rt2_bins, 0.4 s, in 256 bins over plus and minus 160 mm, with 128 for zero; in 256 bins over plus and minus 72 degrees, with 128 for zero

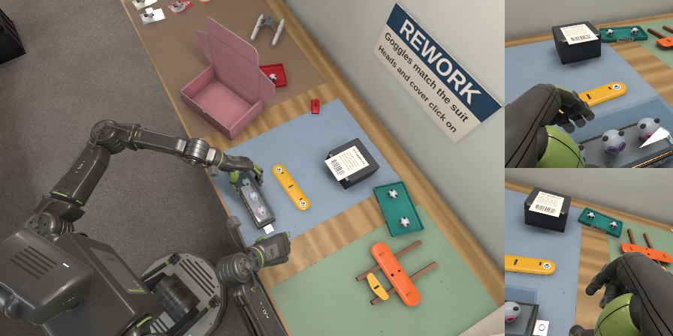R 452 -239 156, 26 24 -94, 81 -59 7, 25, tips 15 19 124, 15 75 125, 7 43 74, -10 41 66, -22 39 59. L 537 -66 87, -17 -54 -82, -93 37 -5, 54, tips 18 -11 124, 22 -81 125, 5 -80 125, -12 -80 121, -27 -98 106. Base. Camera 303 -312 1044, 28 27 -92, 68 -73 -1

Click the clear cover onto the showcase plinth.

0 130 127 127 128 128 128 187 128 128 128 128 128 128 128 128 128 128 128 128 128 128 128 130 128 144 128 128 128 149 128 128 128 128 128 128 128 128 128 128 128 128 128 128 128 128 128 128
